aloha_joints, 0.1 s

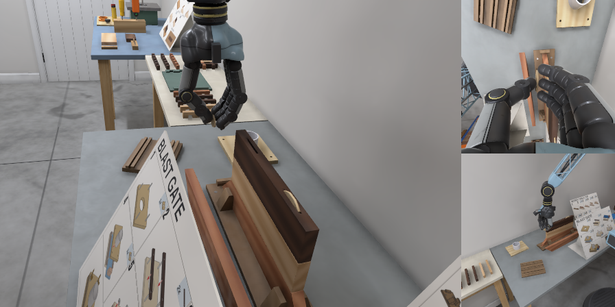R joints -33 31 16 111 -19 36 57, 507 442 1017, 9 2 -100, 99 9 9, 2, tips 0 -15 175, 30 8 178, 0 11 178, -30 9 178. Torso joints 575. Camera 454 -214 1305, 12 86 -50, 99 -10 8
[-0.584, 0.537, 0.275, 1.945, -0.335, 0.627, 0.993, 0.02, 0.000, -0.015, 0.175, 0.030, 0.008, 0.178, 0.000, 0.011, 0.178, -0.030, 0.009, 0.178, 0.575]

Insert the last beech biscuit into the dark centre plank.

[-0.480, 0.500, 0.300, 1.953, -0.321, 0.650, 0.851, 0.01, 0.000, -0.015, 0.176, 0.030, 0.008, 0.178, 0.000, 0.010, 0.178, -0.030, 0.009, 0.178, 0.575]
